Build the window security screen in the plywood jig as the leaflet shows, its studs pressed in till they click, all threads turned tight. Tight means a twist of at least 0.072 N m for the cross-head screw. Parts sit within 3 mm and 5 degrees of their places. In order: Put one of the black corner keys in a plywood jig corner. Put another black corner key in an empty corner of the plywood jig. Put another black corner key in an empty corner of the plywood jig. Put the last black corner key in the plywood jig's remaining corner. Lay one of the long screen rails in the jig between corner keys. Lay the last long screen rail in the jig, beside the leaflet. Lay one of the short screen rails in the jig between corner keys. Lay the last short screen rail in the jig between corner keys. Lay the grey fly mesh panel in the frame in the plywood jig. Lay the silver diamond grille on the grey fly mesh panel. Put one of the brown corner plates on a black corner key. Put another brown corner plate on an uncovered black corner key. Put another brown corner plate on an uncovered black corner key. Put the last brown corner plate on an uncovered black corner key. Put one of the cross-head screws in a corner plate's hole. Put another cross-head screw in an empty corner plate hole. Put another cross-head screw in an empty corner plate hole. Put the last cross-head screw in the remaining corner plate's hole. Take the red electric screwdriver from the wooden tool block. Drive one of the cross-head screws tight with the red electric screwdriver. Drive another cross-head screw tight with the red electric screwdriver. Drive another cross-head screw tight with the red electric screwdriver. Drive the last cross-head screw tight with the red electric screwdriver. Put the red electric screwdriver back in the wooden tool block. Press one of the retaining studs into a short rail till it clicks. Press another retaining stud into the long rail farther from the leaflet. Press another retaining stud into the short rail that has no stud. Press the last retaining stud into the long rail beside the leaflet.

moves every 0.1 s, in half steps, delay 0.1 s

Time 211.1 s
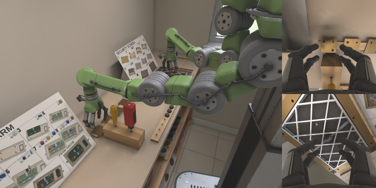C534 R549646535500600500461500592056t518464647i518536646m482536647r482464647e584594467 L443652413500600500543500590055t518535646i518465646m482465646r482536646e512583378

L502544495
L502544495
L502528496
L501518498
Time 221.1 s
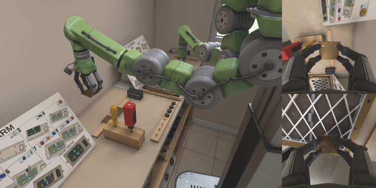C534 R575646548500600500528500596041t518472646i518530646m482530647r482470647e591588473 L443604413501600500417501555042t518528646i518470646m482470647r482531647e509563379

R574508551501528498500
R555512538503520499500
R534518522503512499500
R516514509503506499500
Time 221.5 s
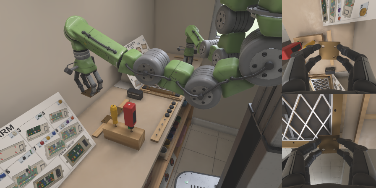C534 R587649557499600499543501590041t518472646i518530646m482530647r482470647e594587480 L443604413501600500417501555042t518528646i518470646m482470647r482531647e509563379

R504506500
hold
hold
hold
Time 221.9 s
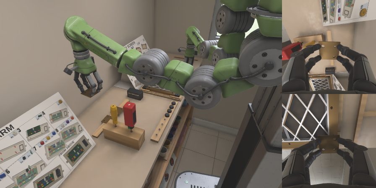C534 R588650557500600500544500590041t518472646i518530646m482530647r482470647e594588480 L443604413501600500417501555042t518528646i518470646m482470647r482531647e509563379

hold
hold
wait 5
R502500496
R502504496
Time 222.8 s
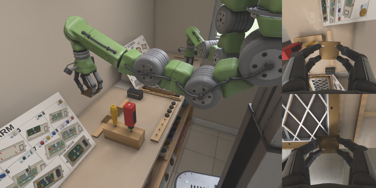C534 R588650557500600500544500590041t518472646i518530646m482530647r482470647e594588480 L443604413501600500417501555042t518528646i518470646m482470647r482531647e509563379

R503508497
R503510497500502500500
R502510496
R502508496
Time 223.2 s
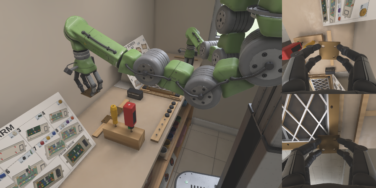C534 R588653557500600500545500589041t518472646i518530646m482530647r482470647e594589480 L443604413501600500417501555042t518528646i518470646m482470647r482531647e509563379

R502508496
R503510497
R503510497500502500500
R502510496
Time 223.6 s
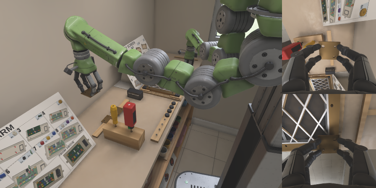C534 R588655557500600500545500589041t518472646i518530646m482530647r482470647e594590480 L443604413501600500417501555042t518528646i518470646m482470647r482531647e509563379

R501508498
R501508498
R502508496
R502506496
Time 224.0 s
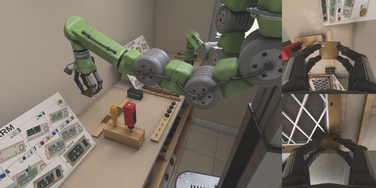C534 R588657557500600500545500589041t518472646i518530646m482530647r482470647e594591480 L443604413501600500417501555042t518528646i518470646m482470647r482531647e509563379

R502504496
hold
R503500497
hold
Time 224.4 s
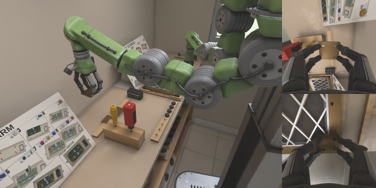C534 R588658557500600500545500589041t518472646i518530646m482530647r482470647e594591480 L443604413501600500417501555042t518528646i518470646m482470647r482531647e509563379

Rt500513496i500478494m500478493r500522493
Rt500505498i500488497m500488497r500512497
Rt500496500i500500499m500500499r500500499 L503498497
Rt500493500i500505500m500504500r500496500
Rt500492501m500505500r500495500
Rt500496501m500505501
Rt500499500m500502500
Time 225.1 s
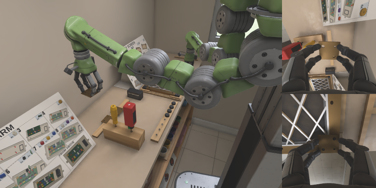C534 R588658557500600500546500589053t518465647i518534646m482534647r482466647e594591480 L443604413501600500417501555042t518528646i518470646m482470647r482531647e509563379

Rr500499500
hold
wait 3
R501484498
R500470496t500499500i500501500m500501500r500499500
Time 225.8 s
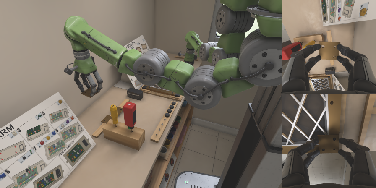C534 R588658557500600500546500589053t518465646i518535646m482535646r482465647e594591480 L443604413501600500417501555042t518528646i518470646m482470647r482531647e509563379

R493462490500496500500
R484462482500492500500t500499500
R459468464500486500500i500501500
R437480445500478500500e483506460
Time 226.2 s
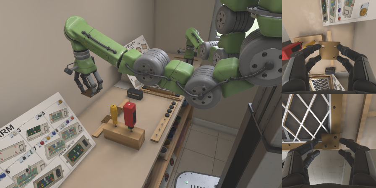C534 R583650553500600500540499592055t518465646i518535646m482535646r482464647e593588476 L443604413501600500417501555042t518528646i518470646m482470647r482531647e509563379

R425486433497472501500
R420490429497470501500
R419492431500470500500
R417494430499470502500
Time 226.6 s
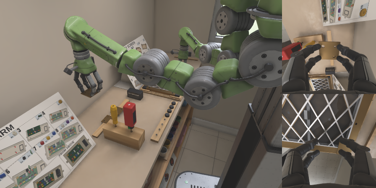C534 R568648541501600501522499597055t518464646i518536646m482535646r482464647e590589465 L443604413501600500417501555042t518528646i518470646m482470647r482531647e509563379

R417494432497470501500
R417496432497470501500
R417498432497470501500
R417498432497470501500
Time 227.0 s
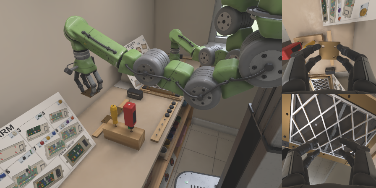C534 R550647526501600501500499600055t518464646i518536646m482535646r482464647e587589458 L443604413501600500417501555042t518528646i518470646m482470647r482531647e509563379

R417496430499470502500
R418498428499470502500
R418498428499470502500
R418498428497470501500
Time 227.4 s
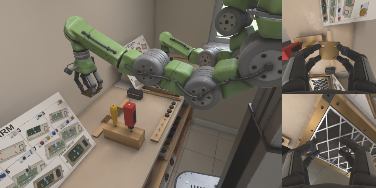C534 R532646511501600501478500597055t518464646i518536646m482535646r482464647e585589455 L443604413501600500417501555042t518528646i518470646m482470647r482531647e509563379

R418498428497470501500
R420500429499470502500
R420498429499470502500
R420498429499470502500
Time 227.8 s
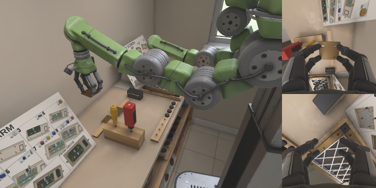C534 R515646496501600500456500590055t518464646i518536646m482535646r482464647e578588454 L443604413501600500417501555042t518528646i518470646m482470647r482531647e509563379

R420500429499470502500
R420500429499470502500
R419500431499470502500
R417502430499470502500
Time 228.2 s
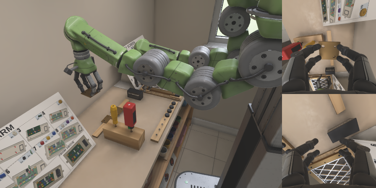C534 R497646481501600501437500578055t518464646i518536646m482535646r482464647e567587453 L443604413501600500417501555042t518528646i518470646m482470647r482531647e509563379

R419502431498470504500
R419502431498470504500
R419504431499470502500
R421504432499470502500
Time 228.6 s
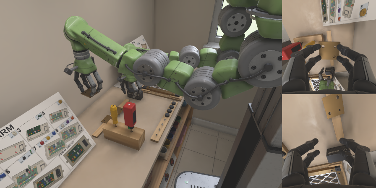C534 R477648464501600500419501559055t518464646i518536646m482535646r482464647e553585450 L443604413500600500417500555042t518528646i518470646m482470647r482531647e509563379

R427506439499474502500
R438510448499478502500
R461514465499484502500
R481518483500492504500
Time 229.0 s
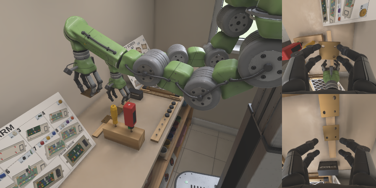C534 R464650454501600500411501546055t518464646i518536646m482535646r482464647e540582447 L443604413501600500417501555042t518528646i518470646m482470647r482531647e509563379

R494512493
R503504499499498502500
R504498502
hold
